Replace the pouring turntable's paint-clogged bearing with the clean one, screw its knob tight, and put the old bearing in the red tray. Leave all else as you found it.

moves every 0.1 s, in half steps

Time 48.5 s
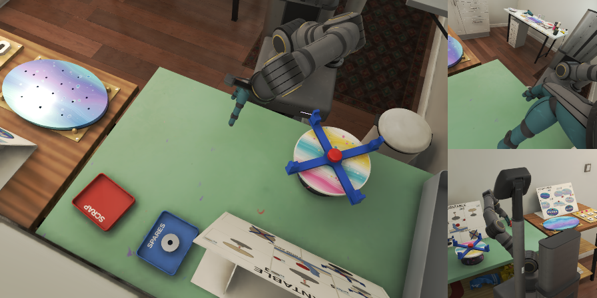C561 R510661366459588477513530594081t513490603i518589604m503590605e576639407

R498500501
R498496501
R498488501e500488500
R498474501e500474500
R497460499e500458500
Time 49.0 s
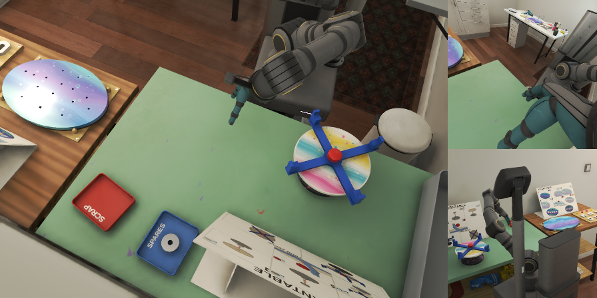C561 R510659366459588477513530594081t513490603i518589604m503590605e576638407

R499446498e497450499
R499434498e495446498
R498434501e496444500
R498440501e498446501
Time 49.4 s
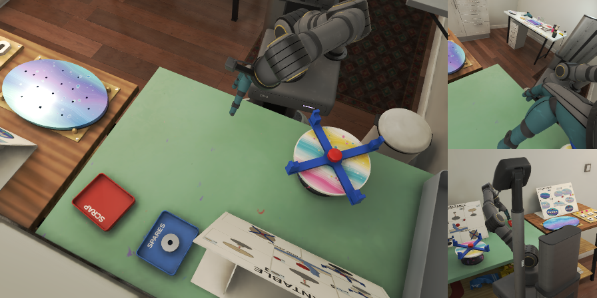C561 R510649366459588477513530594081t513490603i518589604m503590605e575629407

R498446501e500448500
R500448500e500448500
R498450501e500448500
R498450501e500448500
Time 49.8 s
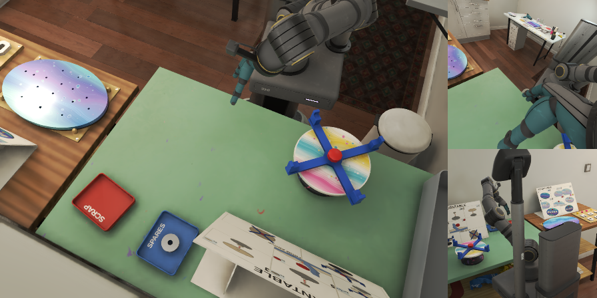C561 R510639366459588477513530594081t513490603i518589604m503590605e575620407

R498450501e500450500
R499452498e502450499
R499450498e500448500
R497448499e500448500
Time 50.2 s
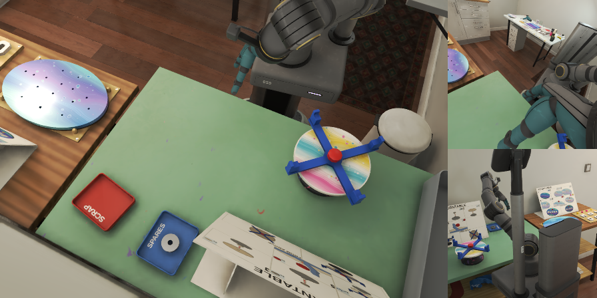C561 R510631366459588477513530594081t513490603i518589604m503590605e575611407

R498448501e500448500
R498448501e500450500
R498450501e500450500
R498454501e502450499
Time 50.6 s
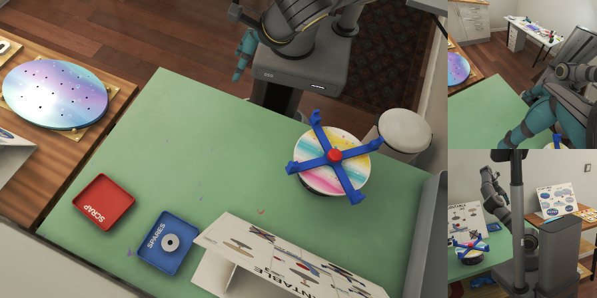C561 R510622366459588477513530594081t513490603i518589604m503590605e575602407

R498466501e507454501
R498480501e506470499
Re504486500
hold
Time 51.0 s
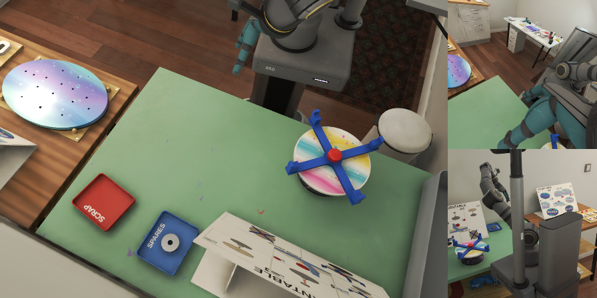C561 R510617366459588477513530594081t513490603i518589604m503590605e576596407

hold
B501499499
B503492497
B508481493
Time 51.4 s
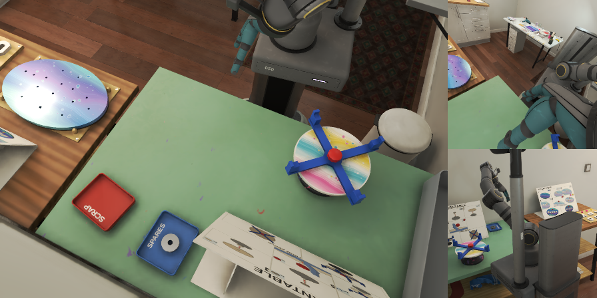C561 R510617366458588477513530594081t513490603i518589604m503590605e575596407

R493500499 B513468488
B518458484
B522449480
B524442478
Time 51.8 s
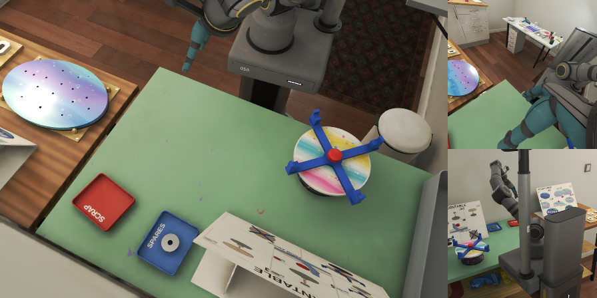C561 R484617367458588480518530594081t513490603i518589604m503590605e555596404

B526438476
B526437476
B525439476
B523443478
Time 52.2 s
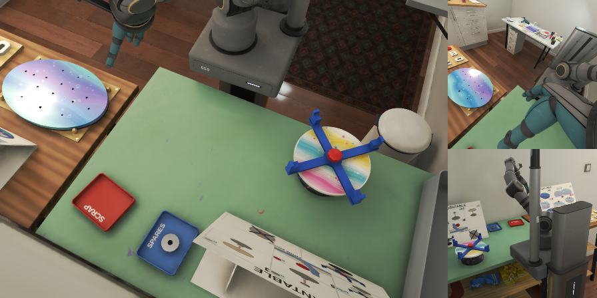C561 R450617369456588483524530592081t513490603i518589604m503590605e524596402

B521450481
B517460485
B513471489
B507483493
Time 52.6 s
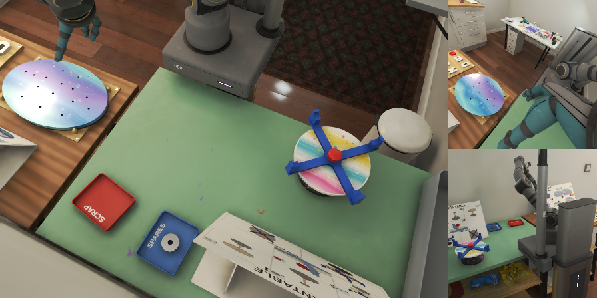C561 R430617372456588484528530591081t513490603i518589604m503590605e503596402

hold
hold
hold
hold
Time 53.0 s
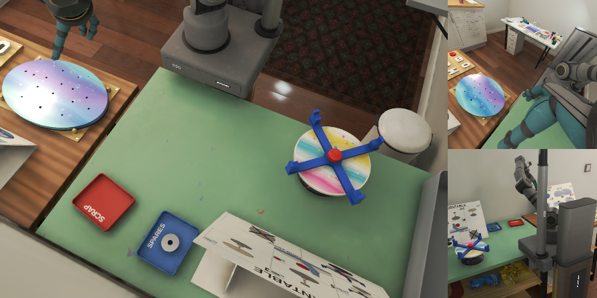C561 R430617372456588484528530591081t513490603i518589604m503590605e501596402

hold
hold
R502496499499494498500
R507490493498484497500
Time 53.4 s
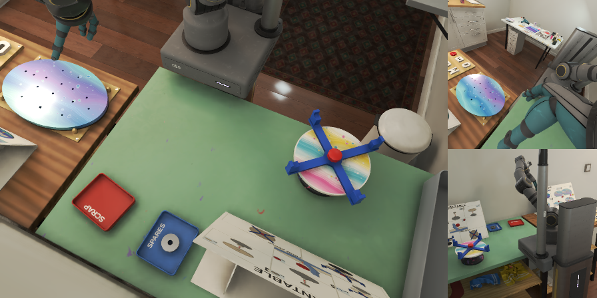C561 R430617372456588483526530592081t513490603i518589604m503590605e501596402

R514480488495472496500
R521472481495458496500
R528466477492444496500
R534460472491430494500e522460558
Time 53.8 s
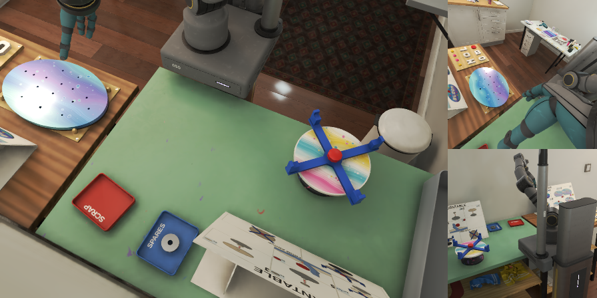C561 R433613369463589472507533594081t513490603i518589604m503590605e504593406

R540456470490418492500e517452573
R546456469492404491500e510450583
R549458465492394491500e499452588
R554464462493382493500e485454592
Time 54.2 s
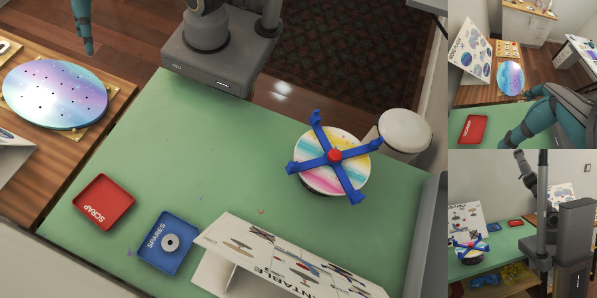C561 R443605362493588453453539579081t513490603i518589604m503590605e506584420

R556470458495374496500e468458592
R558484454496364498500e448464588
R563498446497358502500e429472577
R568514440496352505500e410480563
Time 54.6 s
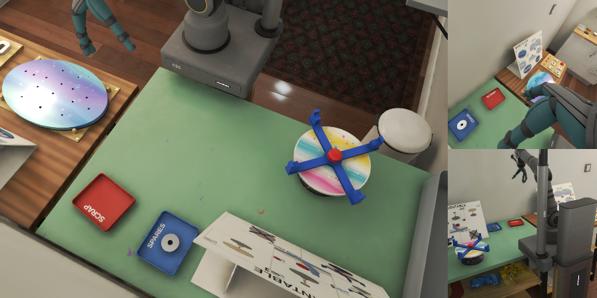C561 R455602354530587461410540519081t513490603i518589604m503590605e499578435

R579532430494348509500e396490543
R591550424492346510500e389502517
R608568420489344512500e387516489
R628584419486344514500e392528462
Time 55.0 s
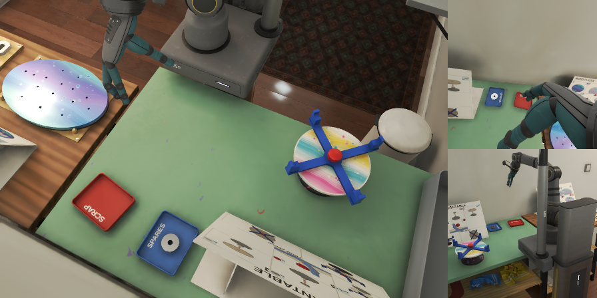C561 R470610344546588491423534447081t513490603i518589604m503590605e481577440

R651598423481344518500
R671610431477348516500
R689616448471352515500
R702622468469360511500
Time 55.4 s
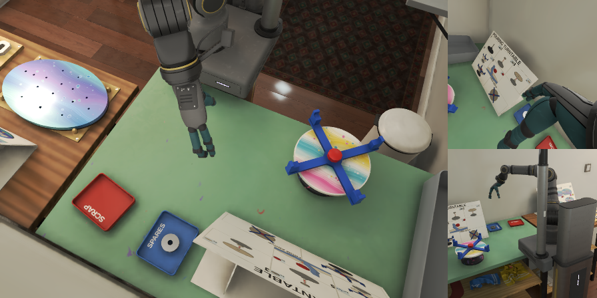C561 R501631332528594519506518402081t513490603i518589604m503590605e465585427

R710620489465366509500
R711618513465376505500
R704610532464384500500
R694602548466396496500
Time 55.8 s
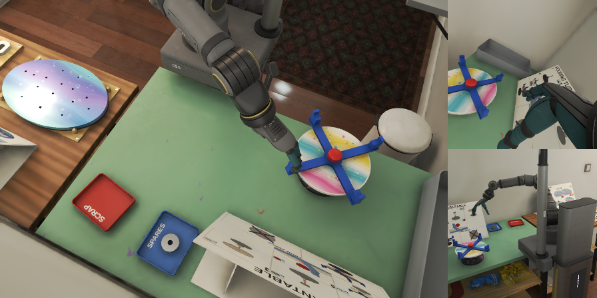C561 R537651333511598514572502430081t513490603i518589604m503590605e464597408

R675592560468408495500
R656580567471420493500
R629566567474434491500
R603550561480446492500
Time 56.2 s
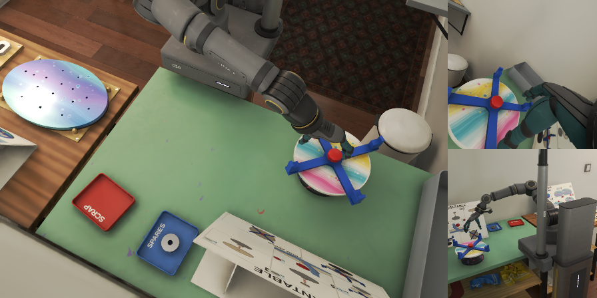C561 R564665344511599502595490471081t513490603i518589604m503590605e471608395

R575536551486460493500
R549524537489474495500
R524512522495486496500
R508504509
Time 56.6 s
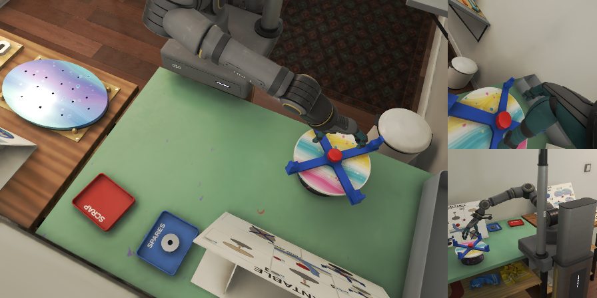C561 R573670350513599498598487487081t513490603i518589604m503590605e475613392

hold
hold
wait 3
R494496499
hold
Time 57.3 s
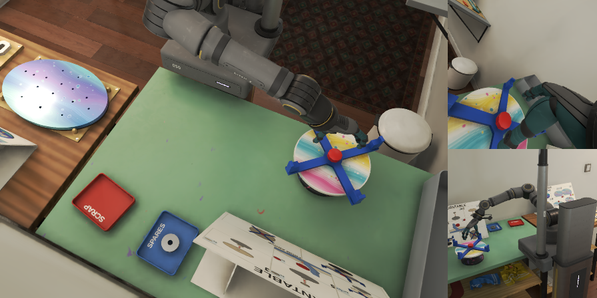C561 R573670350514599499598486488081t513490603i518589604m503590605e475613391

hold
hold
R498498501500502500500
R498500501500510500500t500506501i500494501m500494500
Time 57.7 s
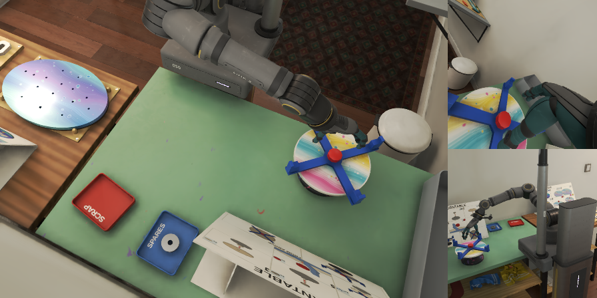C561 R573669350514599498598486487081t513490603i518589604m503590605e474613392

R498500501502522499500t500511501i500489501m500488500
R501504502503544501500t500511501i500488501m500488500
R501508502504564502500t500512500i500489500m500488500
R504512502507580503500t500509500
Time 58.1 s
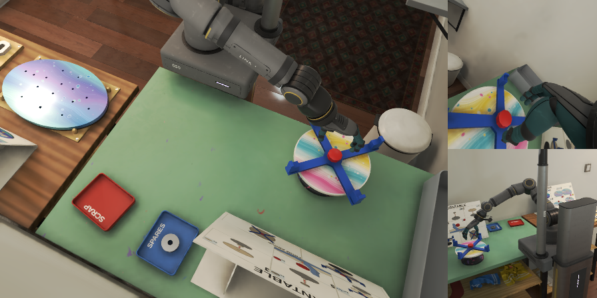C561 R573671350512599497591488461059t513503605i518574606m503575605e478604396

R503512501506586501500t500511500i500493500m500496500
R502506499504586499500t500502500i500499500
R501498497503584501500t500503500i500499500m500499500e636438609
R502494496503584501500t501518497i500488499m500492499
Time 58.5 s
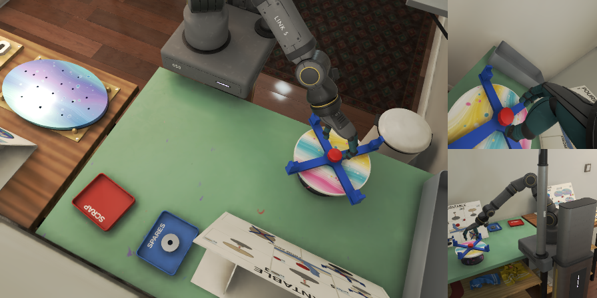C561 R574673350509599496561491421050t513509605i518571606m503572605e501587414

R501496494503588501500t500501500i500498500m500497500
R504500495503592501500t500507500i500495500m500496500
R504502495504594502500t499492501i500504500m500501500
R502508496505594504500
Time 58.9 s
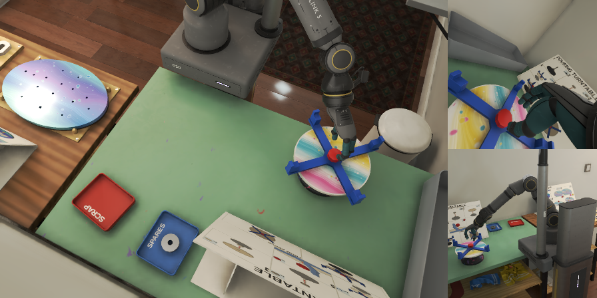C561 R575673349507600495511494401040t513515605i518566605m503568605e515586423

R502510496505594504500t500494500
R503512498505592504500
R504512499505592504500
R502512499507592503500
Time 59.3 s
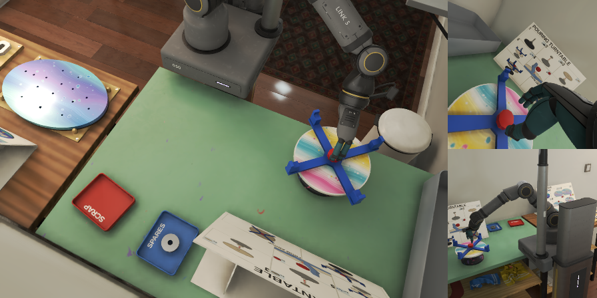C561 R575675348503600495457497410046t513510605i518568605m503569605e526593421

R502510499507594503500
R502510499507590503500
R504510499507586503500
R502508499506570501500
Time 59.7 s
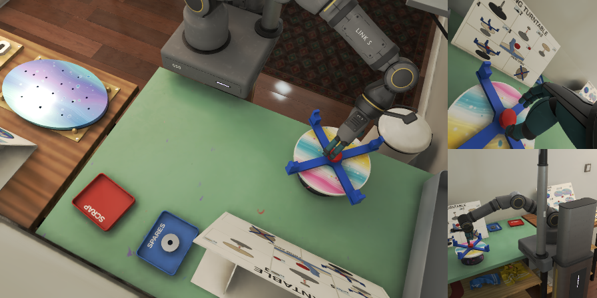C561 R576676348500600499417499445046t513510605i518568605m503569605e536608414

R500506500504554499500
R497502499503532501500
hold
R497500499
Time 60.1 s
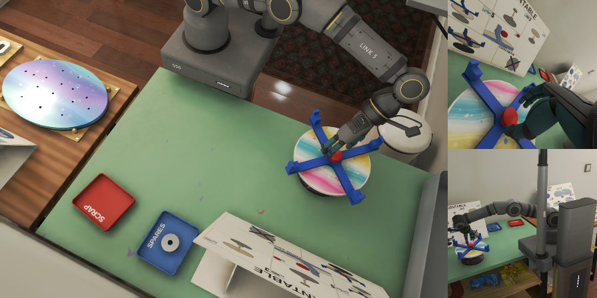C561 R576677348500600500408500462046t513510605i518568605m503569605e540618410

hold
hold
R497506499t500501500
R497514499t500506500i500497500m500499500
R497526499t500501500i500499500m500498500
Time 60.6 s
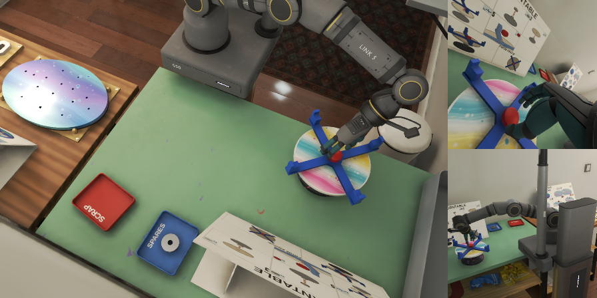C561 R576678348500600500408500462045t513511605i518568605m503569605e540619410

R496532501t500505500i500497500
R496530501t500498500i500501500
R498520501499500498500
R498510501t500498500i500501500
